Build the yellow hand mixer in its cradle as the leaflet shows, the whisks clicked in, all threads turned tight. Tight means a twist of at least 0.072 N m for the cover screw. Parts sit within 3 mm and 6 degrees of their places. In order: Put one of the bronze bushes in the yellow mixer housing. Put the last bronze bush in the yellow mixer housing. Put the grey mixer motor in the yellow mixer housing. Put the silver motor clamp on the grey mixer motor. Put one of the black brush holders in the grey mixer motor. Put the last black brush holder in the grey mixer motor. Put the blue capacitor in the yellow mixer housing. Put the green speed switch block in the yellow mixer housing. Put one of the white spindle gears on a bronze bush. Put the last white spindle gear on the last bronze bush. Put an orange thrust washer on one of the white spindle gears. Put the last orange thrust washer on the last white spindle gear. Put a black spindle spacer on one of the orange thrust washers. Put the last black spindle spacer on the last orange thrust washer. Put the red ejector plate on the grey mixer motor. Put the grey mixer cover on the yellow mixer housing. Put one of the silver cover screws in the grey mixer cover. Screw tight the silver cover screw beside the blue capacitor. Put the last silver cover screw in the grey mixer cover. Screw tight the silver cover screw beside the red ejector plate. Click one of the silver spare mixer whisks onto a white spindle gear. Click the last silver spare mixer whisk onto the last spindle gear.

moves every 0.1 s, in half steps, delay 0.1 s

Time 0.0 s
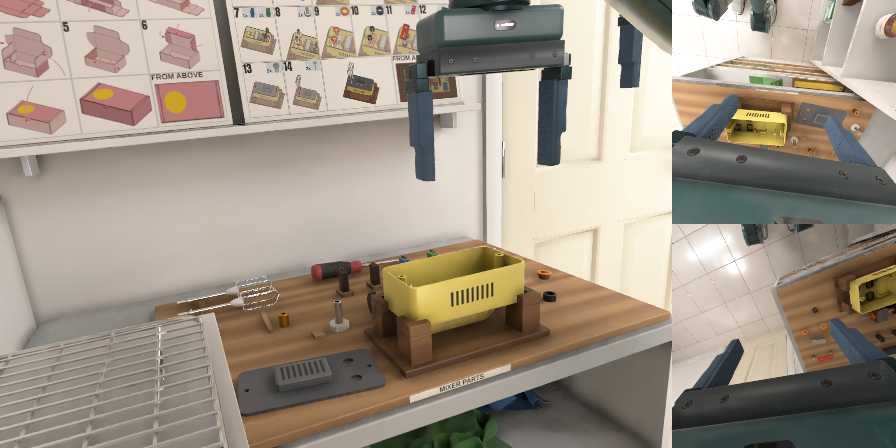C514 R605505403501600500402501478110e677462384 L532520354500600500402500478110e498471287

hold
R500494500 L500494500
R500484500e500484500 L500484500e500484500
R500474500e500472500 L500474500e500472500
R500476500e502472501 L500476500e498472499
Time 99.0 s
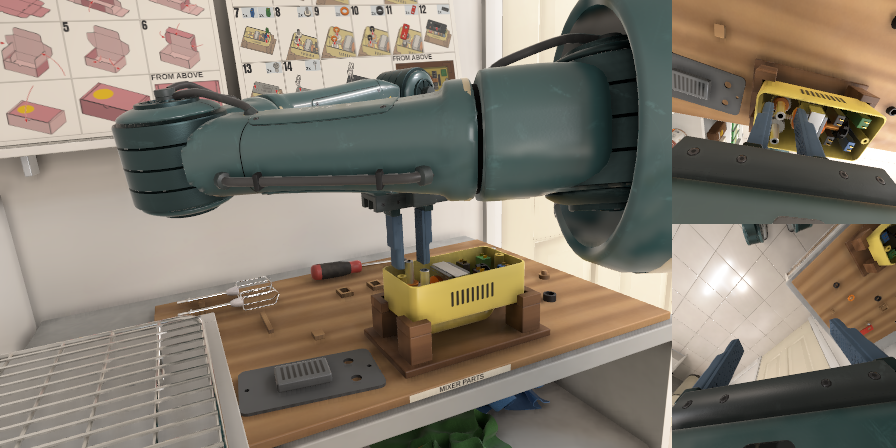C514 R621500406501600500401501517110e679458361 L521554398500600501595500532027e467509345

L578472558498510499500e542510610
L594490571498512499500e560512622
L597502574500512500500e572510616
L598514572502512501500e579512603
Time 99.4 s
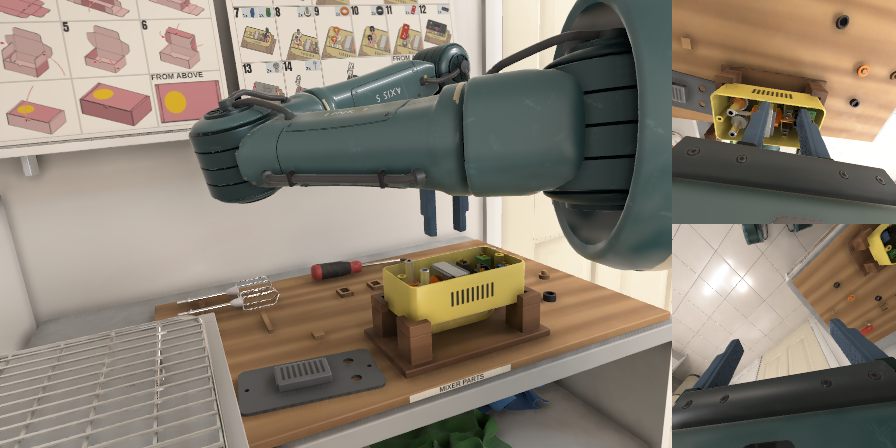C514 R621500406501600500401501517110e679458361 L538549411500600500597500525035e476511366

L598526572502512501500
L593542568501512498500
L586558565501512498500
L568572551500512500500
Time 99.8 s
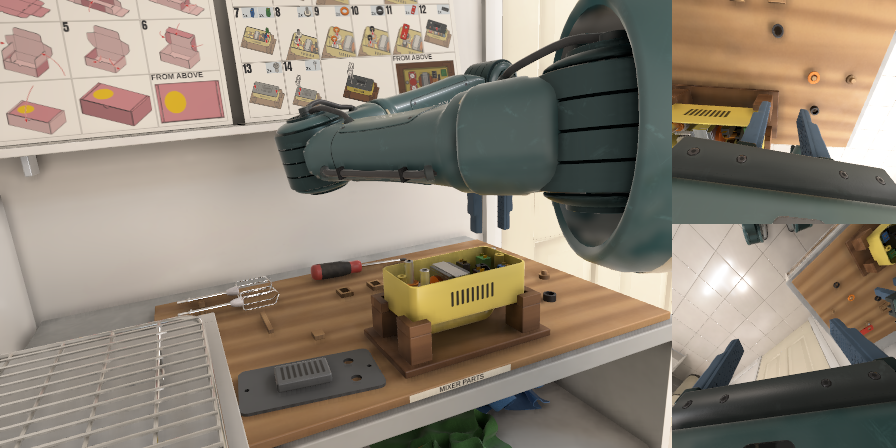C514 R621500406501600500401501517110e679458361 L558555426500600500599500516035e493514386

L548576537502510501500
L524566521503508499500
L509548510
L501526503501502498500
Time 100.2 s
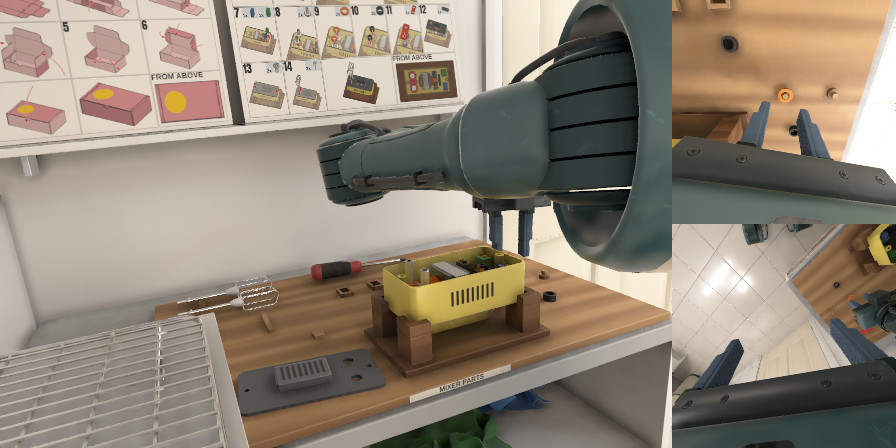C514 R621500406501600500401501517110e679458361 L568570433499600500600501509035e504520393

hold
hold
hold
L500510500
L500522500
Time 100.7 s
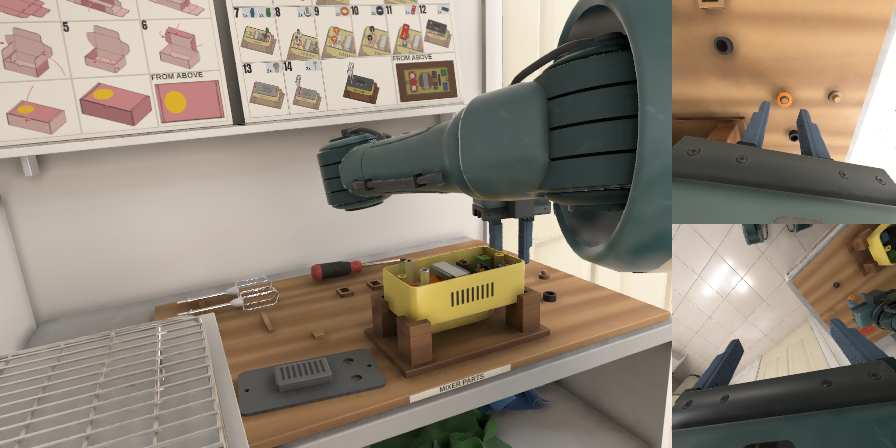C514 R621500406501600500401501517110e679458361 L568572433500600500600500509035e504522393

L500530500
L500530500
L500528500
L500522500
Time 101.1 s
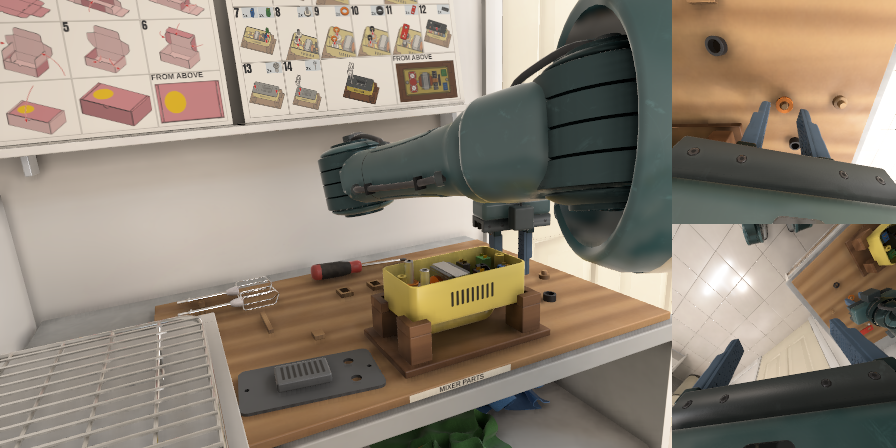C514 R621500406501600500401501517110e679458361 L568577433500600500600500509035e504524392

L500514500
hold
hold
L500498500502500501465
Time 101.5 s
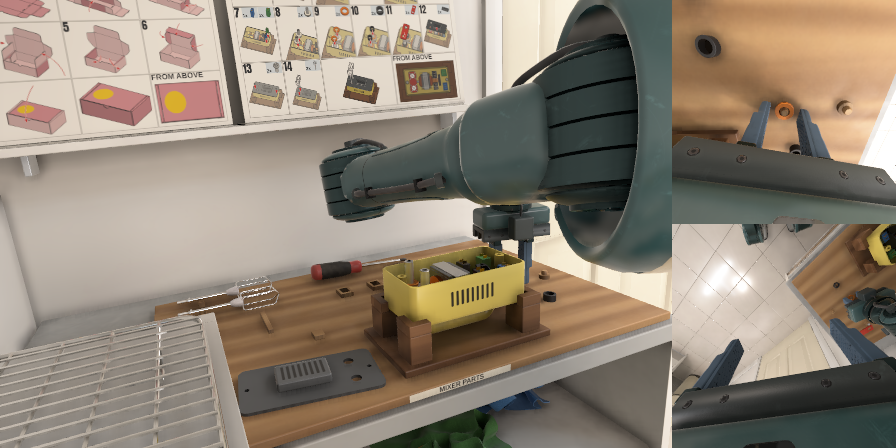C514 R621500406501600500401501517110e679458361 L568580433500600500600500509035e504525392

hold
hold
hold
hold
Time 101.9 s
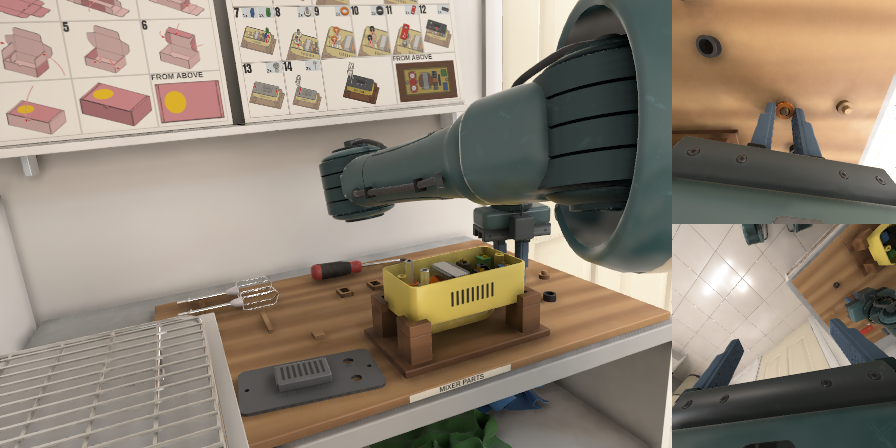C514 R621500406501600500401501517110e679458361 L568580433500600501600500509022e504525392

hold
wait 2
L500486500
L498466499
L493442495500496500500
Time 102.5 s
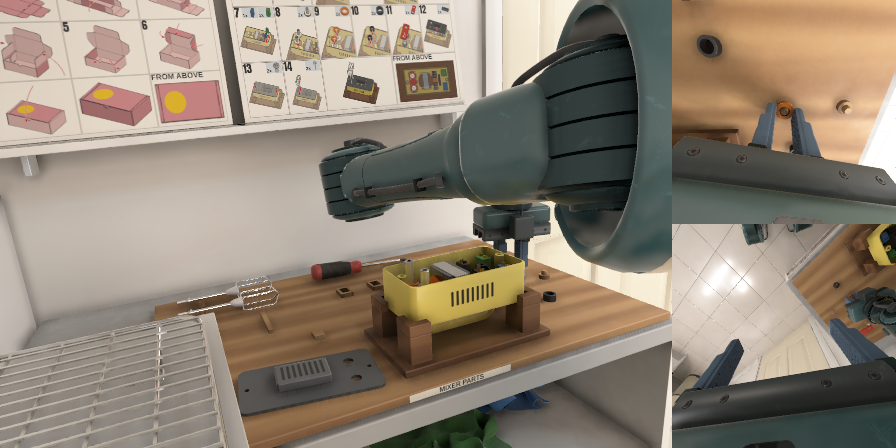C514 R621500406501600500401501517110e679458361 L568579433500600501600500509021e504525392

L486424486498494499500
L472410469498492499500
L453406451500490500500
L438418434499488502500
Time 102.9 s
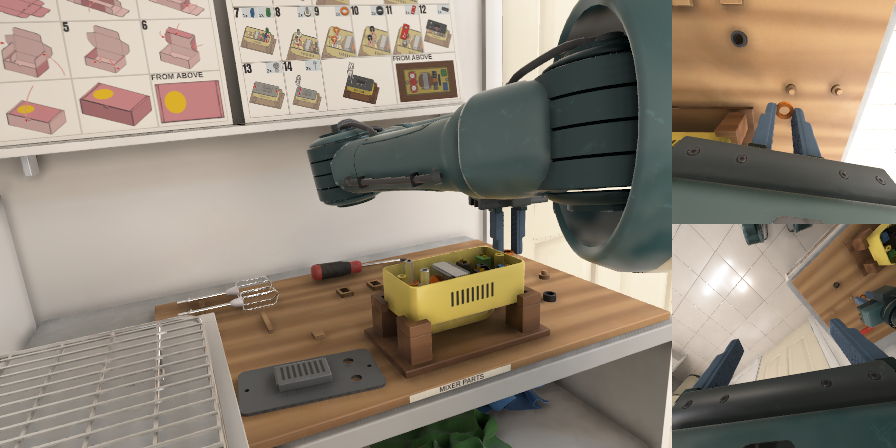C514 R621500406501600500401501517110e679458361 L564564430500600501599500513021e500519391

L426434422499488502500
L418452415498488499500
L415468411498490499500e422476412
L412482408497490501500e422478395
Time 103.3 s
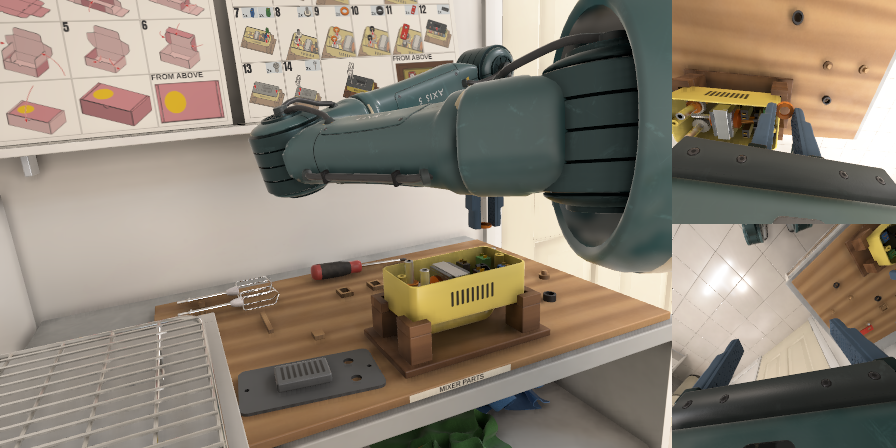C514 R621500406501600500401501517110e679458361 L549549414500600502598500522021e485513378

L413494406497488501500
L421510414497488501500
L431522426500492500500
L451528450500494500500
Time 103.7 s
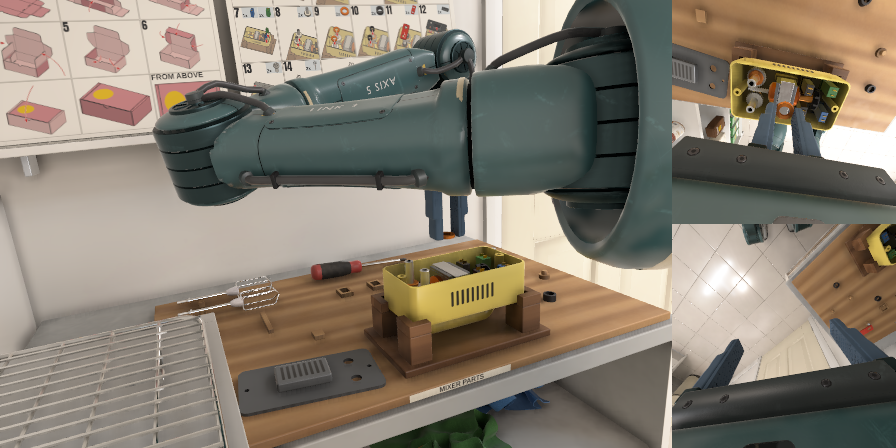C514 R621500406501600500401501517110e679458361 L531547394500600501595500530021e470509353

L473528472
L489518489497498501500
L497508497
hold
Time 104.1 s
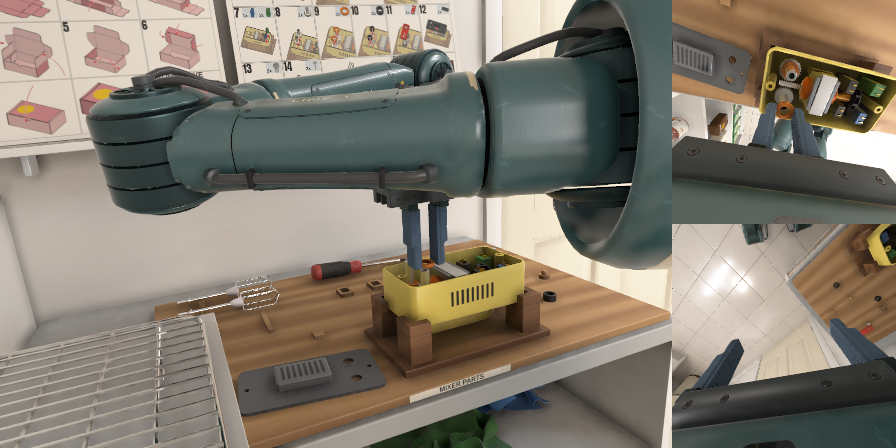C514 R621500406501600500401501517110e679458361 L524552387500600501594500533021e466507339

L500500500
hold
L499508502
L499516502
L498512499
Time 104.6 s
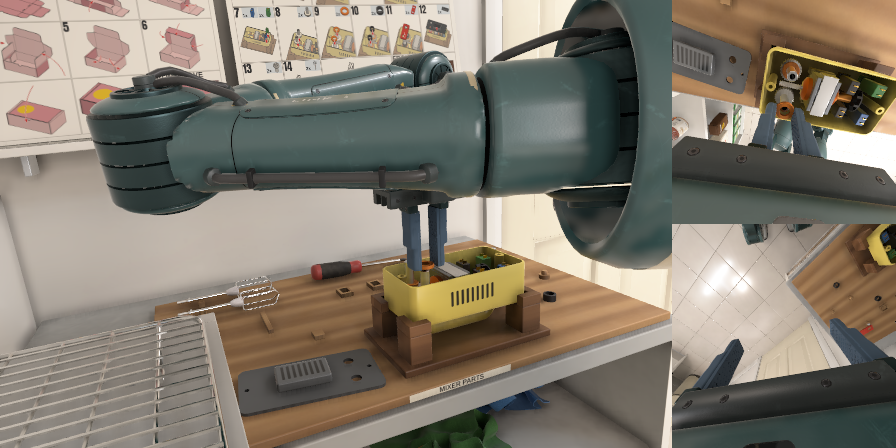C514 R621500406501600500401501517110e679458361 L524553387499600500594500533021e466507339

hold
hold
hold
L500498500
L501494498
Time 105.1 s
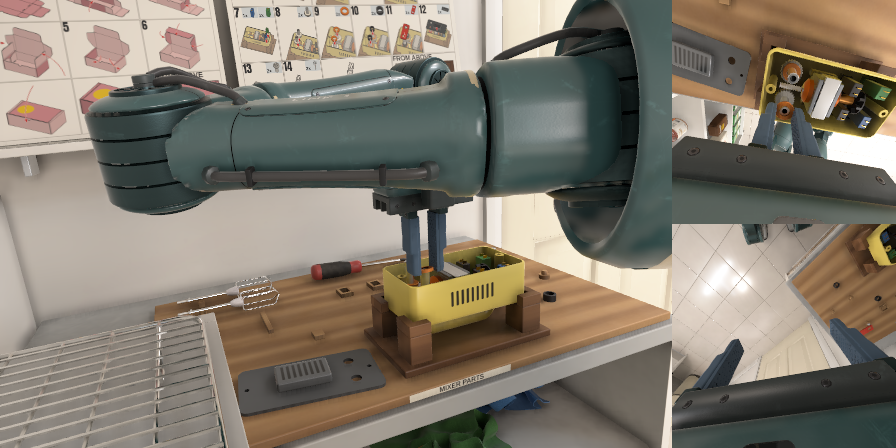C514 R621500406501600500401501517110e679458361 L524554387500600501594500533021e466507339

L503498499
L502506501
L500508500
hold
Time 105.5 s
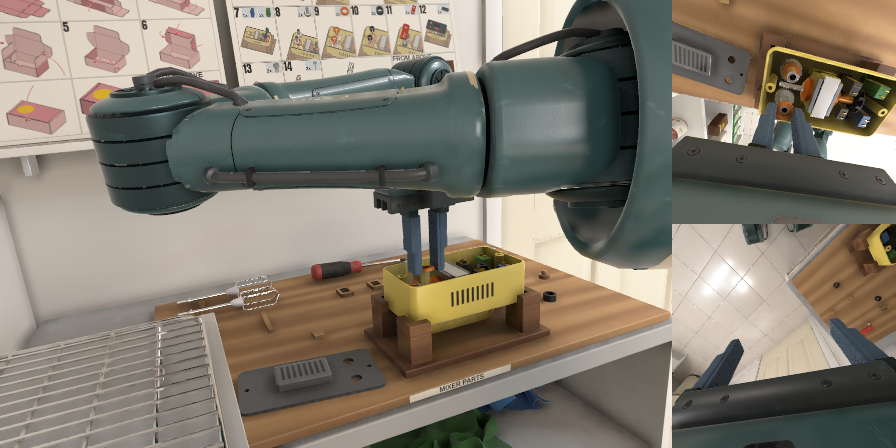C514 R621500406501600500401501517110e679458361 L524554387499600500594500533021e466507339

hold
hold
L500510500
L500522500
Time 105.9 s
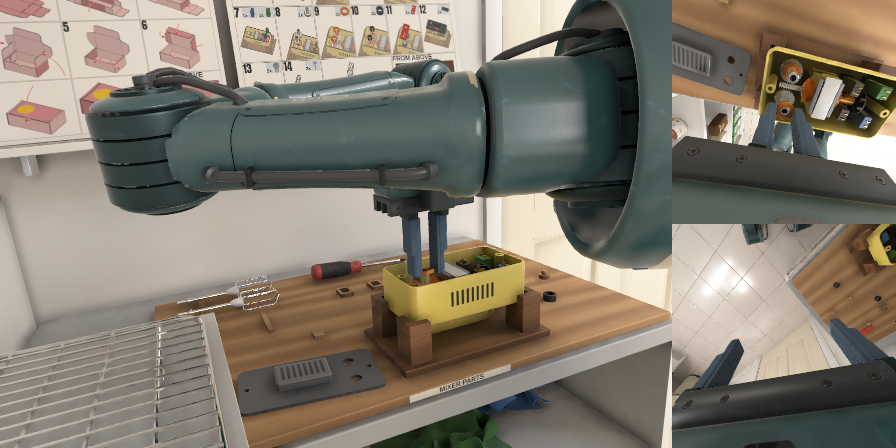C514 R621500406501600500401501517110e679458361 L524555387500600500594500533021e466507339

L500530500
L500530500
L500526500
L500518500
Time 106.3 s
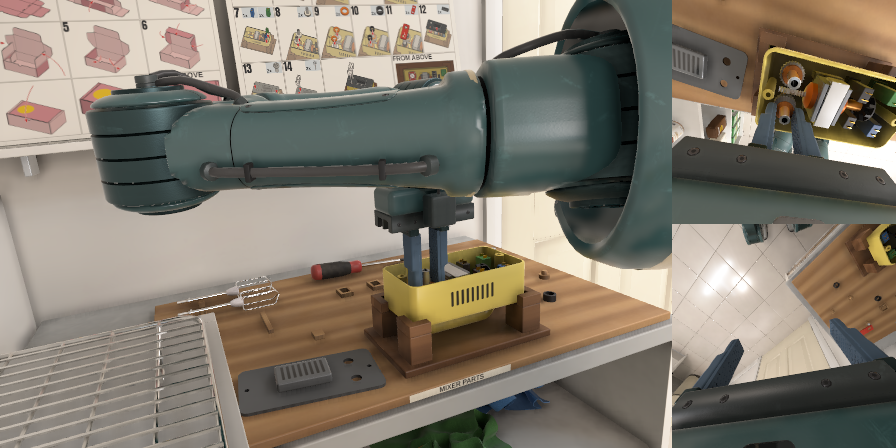C514 R621500406501600500401501517110e679458361 L524560387500600500594500533021e466507339

L500510500
hold
hold
L498502499
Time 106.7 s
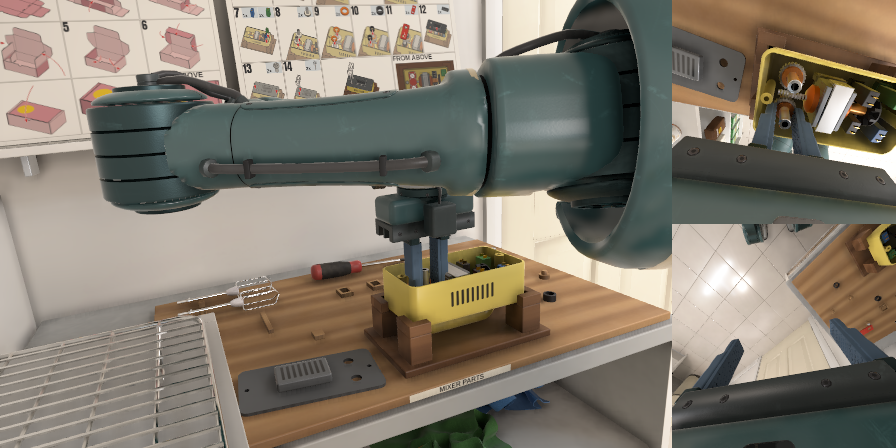C514 R621500406501600500401501517110e679458361 L524562387500600501594500533020e466507338

L498500499500500500510
L498500499500498500506
L500500500
hold
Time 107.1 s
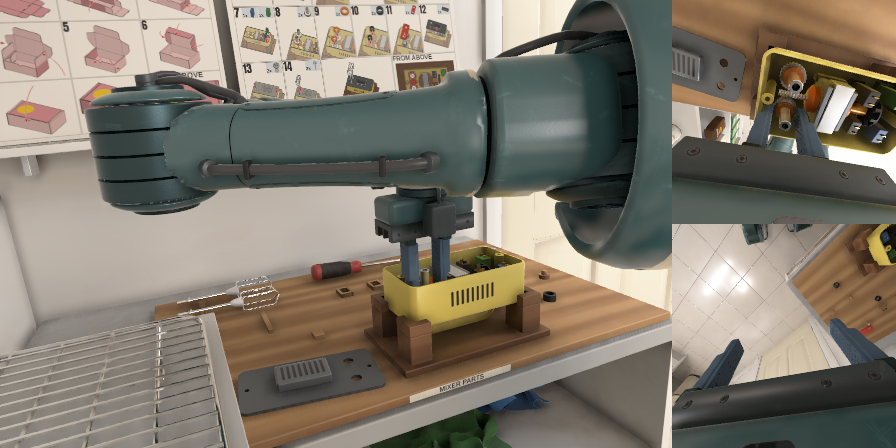C514 R621500406501600500401501517110e679458361 L524562387500600501594500533030e466507338

hold
hold
L500482500
L502462501500502500500
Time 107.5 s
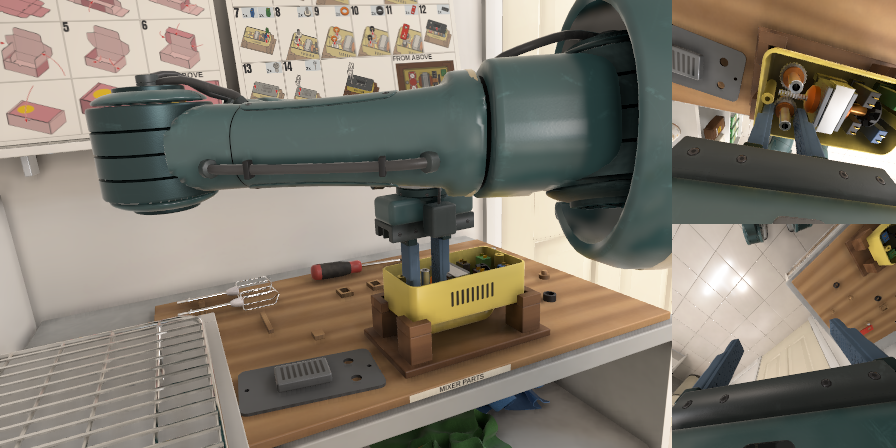C514 R621500406501600500401501517110e679458361 L524562387500600501594500534026e466507338

L510444506500504500500
L524440514500508500505
L557452534500516500500
L589470552498522499500e546520636
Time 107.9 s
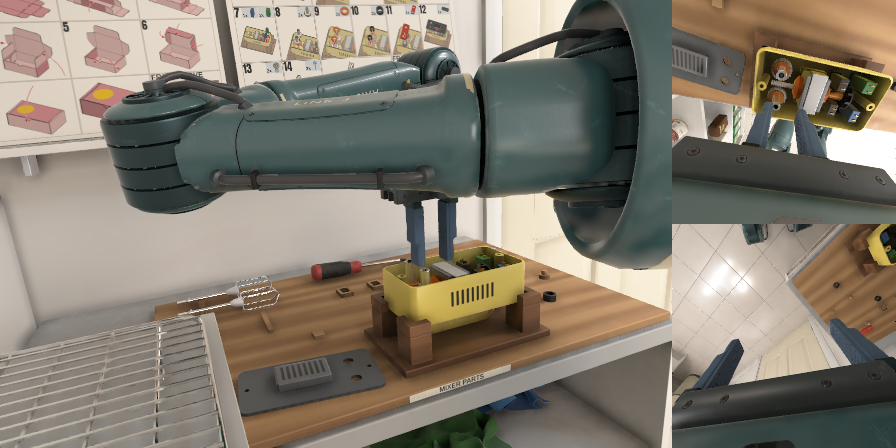C514 R621500406501600500401501517110e679458361 L528550389500600501596500529031e467507343

L608488564498524499500e568516646
L612502565500524500500
L611516562500524500500
L609530562500524500500
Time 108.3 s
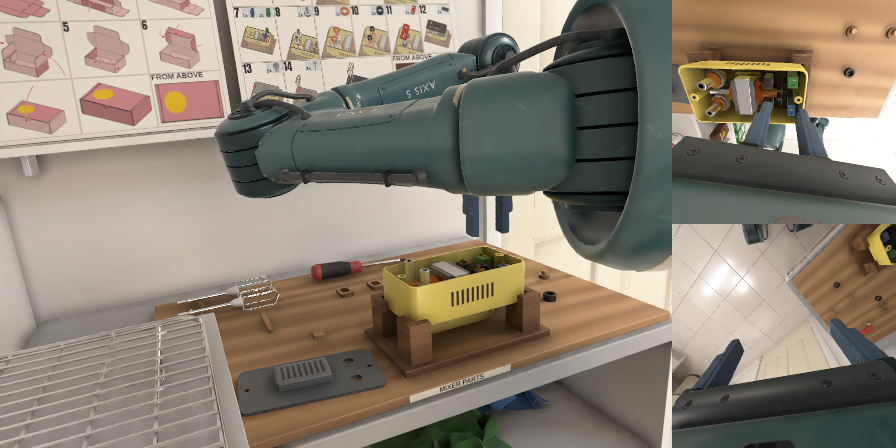C514 R621500406501600500401501517110e679458361 L550548403500600500599500512031e480511372

L603550559501526498500
L593564553501526498500
L575578544503524499500
L552584532503520499500
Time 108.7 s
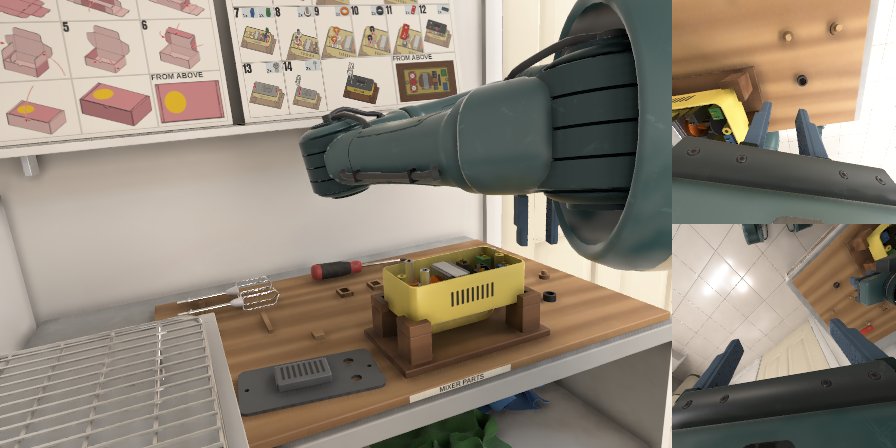C514 R621500406501600500401501517110e679458361 L572559415500600500600500493031e499517390

L527572518501514498500
L510552508501510498500
L501528503
hold
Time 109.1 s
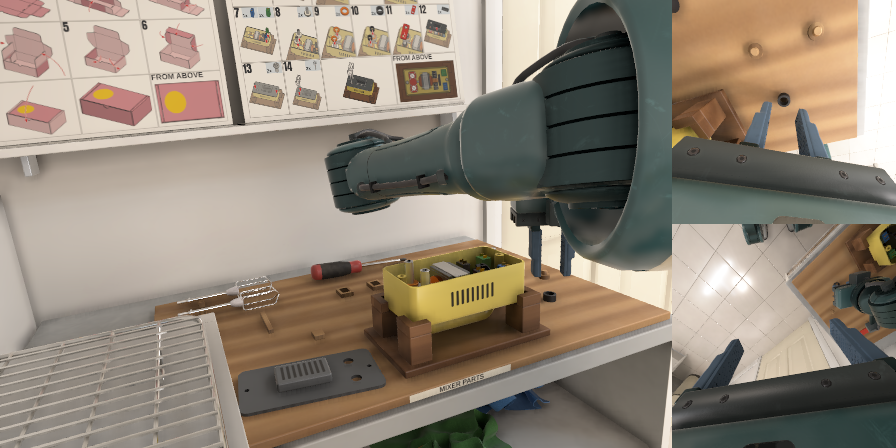C514 R621500406501600500401501517110e679458361 L578572418500600500598500483031e506523393

hold
hold
L500512500
L500522500
L500528500
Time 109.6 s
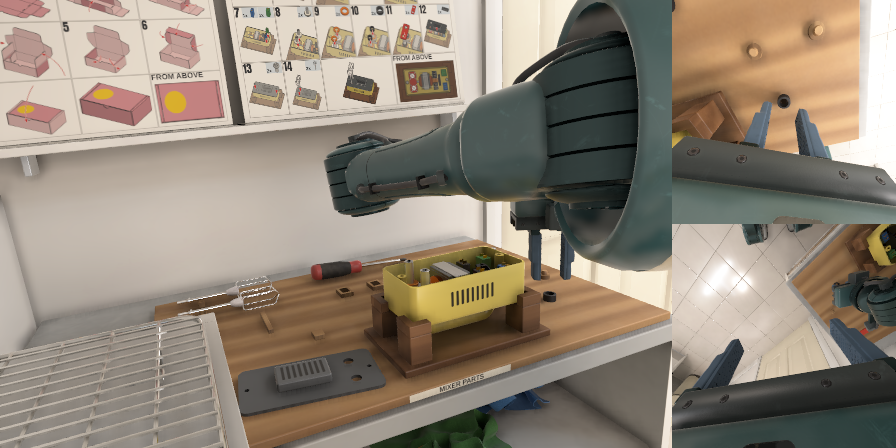C514 R621500406501600500401501517110e679458361 L577574418500600501598500483031e506524393

L500530500
L500528500
L500524500
L498514499
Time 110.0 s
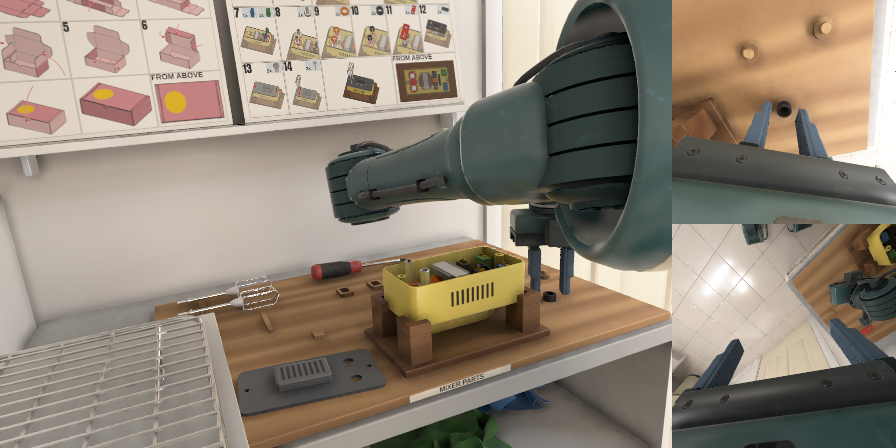C514 R621500406501600500401501517110e679458361 L578580418500600500598500483031e506527392

hold
L500500500
L502500501500500500469
hold
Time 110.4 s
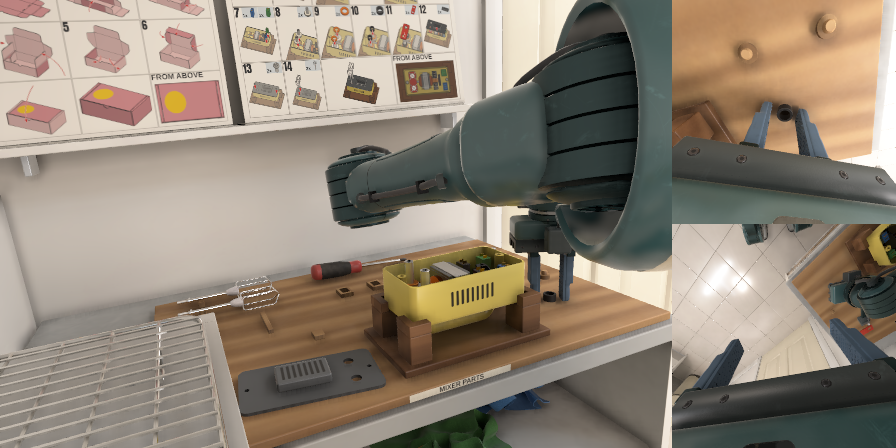C514 R621500406501600500401501517110e679458361 L577582418501600500598500483031e506528392

hold
hold
hold
hold
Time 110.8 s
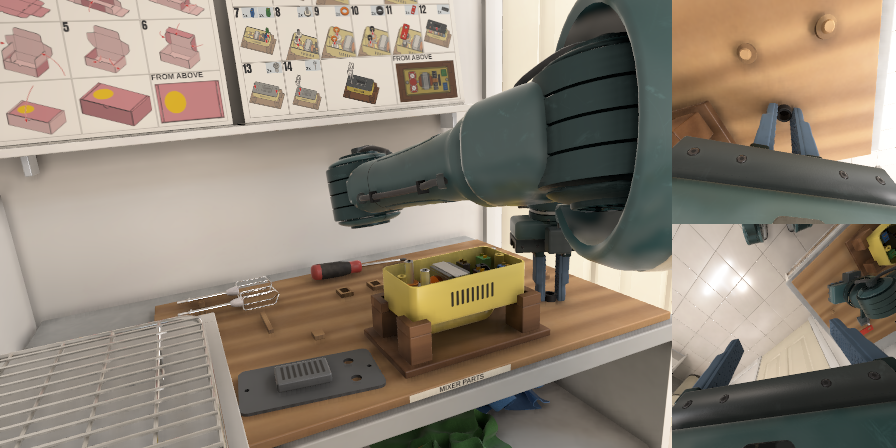C514 R621500406501600500401501517110e679458361 L578582418500600500598500483018e506528392

L498484499
L498466499500498500500
L494446498500492500500e494470504
L485428494499488502500
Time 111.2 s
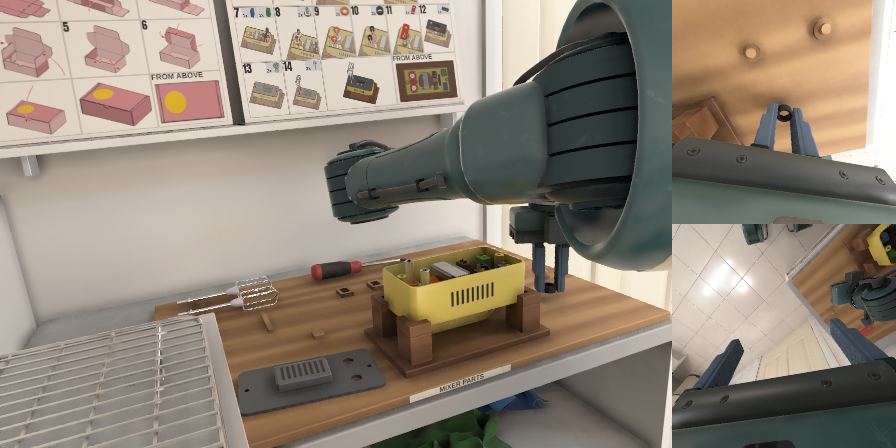C514 R621500406501600500401501517110e679458361 L577577418501600500599500484018e506526392

L464412487499482502500
L442408478500478500500
L420418469500478500500
L404432465498478499500
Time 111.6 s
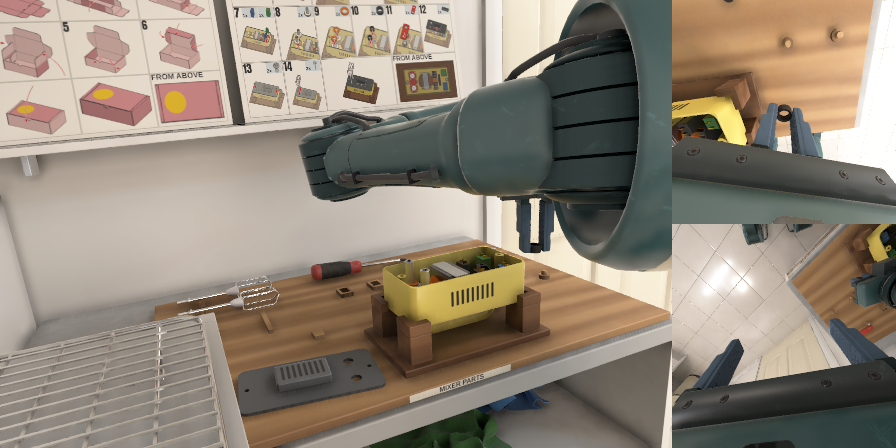C514 R621500406501600500401501517110e679458361 L567558414500600501600500498018e499518390

L395450461497476501500
L389464459499476502500
L386478458499476502500
L386490458498478499500
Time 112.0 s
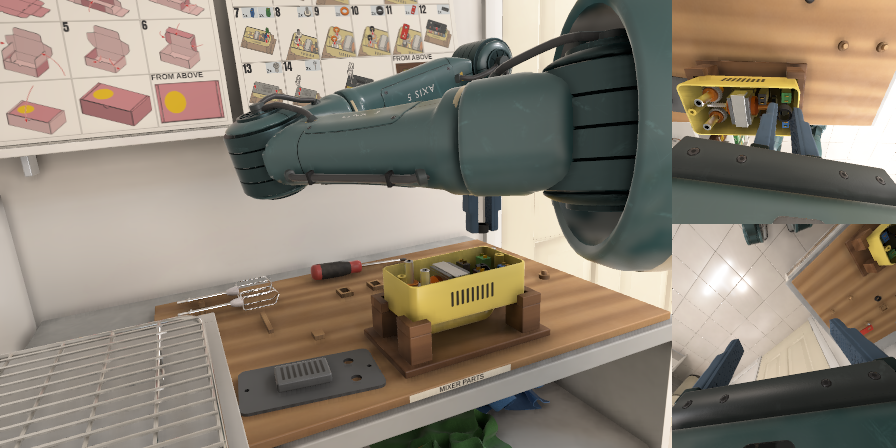C514 R621500406501600500401501517110e679458361 L545548406500600501599500516018e482512374

L391504460498478499500
L408516467499482502500
L438522477499486502500
L464524487500490500500
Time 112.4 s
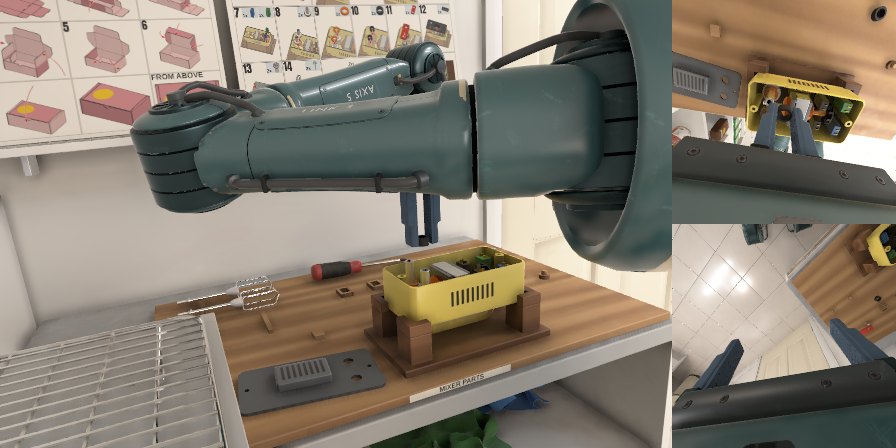C514 R621500406501600500401501517110e679458361 L523549398500600500595500530018e469509350

L484516496
hold
hold
hold
L500500500
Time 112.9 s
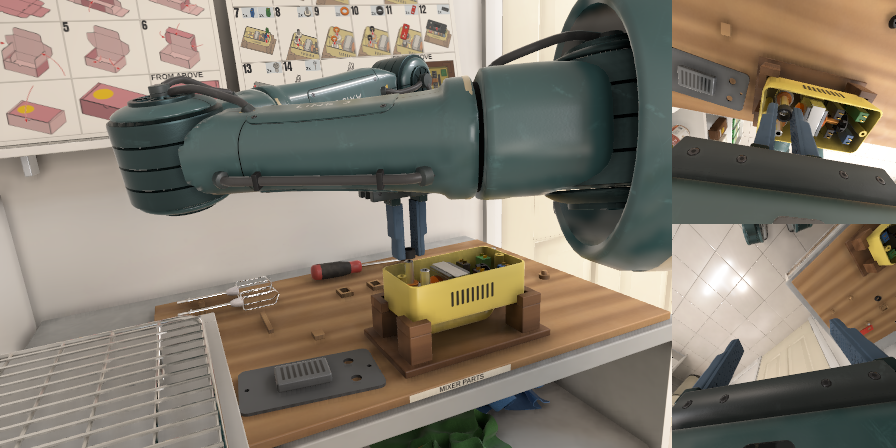C514 R621500406501600500401501517110e679458361 L520552397500600500594500533018e467508344

L500502500
L500510500
L500516500
hold
L500504500
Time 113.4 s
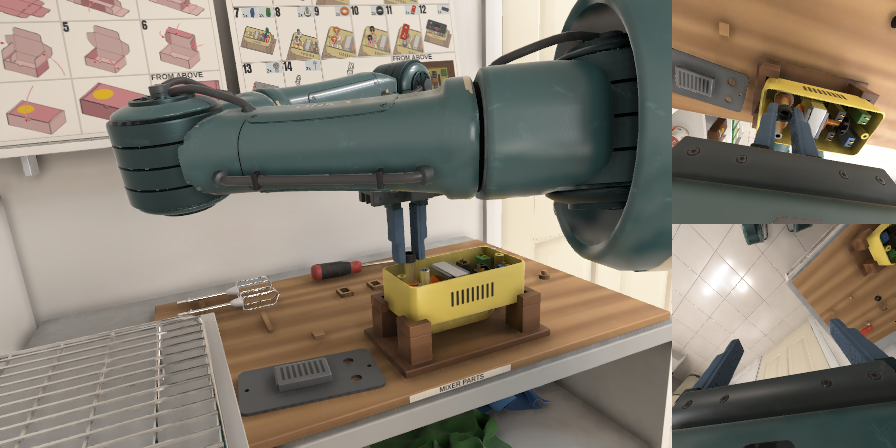C514 R621500406501600500401501517110e679458361 L520554397500600500594500533018e467508344

hold
hold
L500516500
L500532500
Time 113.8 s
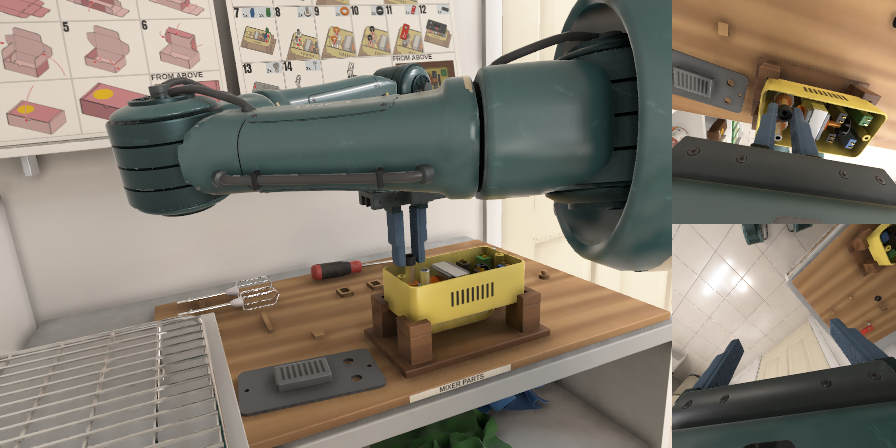C514 R621500406501600500401501517110e679458361 L520555397500600501594500533018e467508344

L500534500
L500526500
L500514500
hold
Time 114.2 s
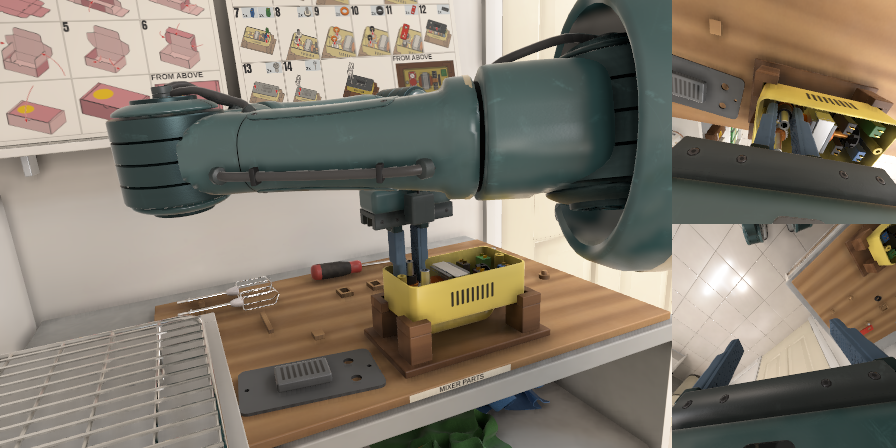C514 R621500406501600500401501517110e679458361 L520561397500600500594500533018e467509343

hold
hold
L500500500500500500510
L500500500500500500505
hold
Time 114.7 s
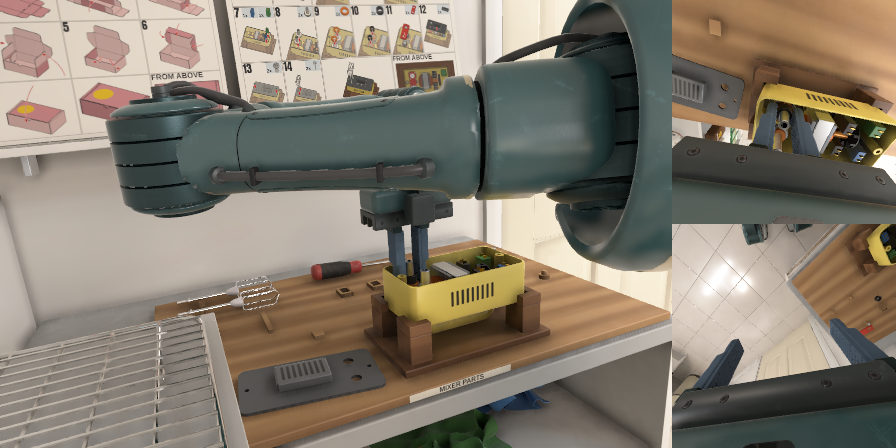C514 R621500406501600500401501517110e679458361 L520561397500600501594500533024e467509343

hold
hold
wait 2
L500480500
L501460503
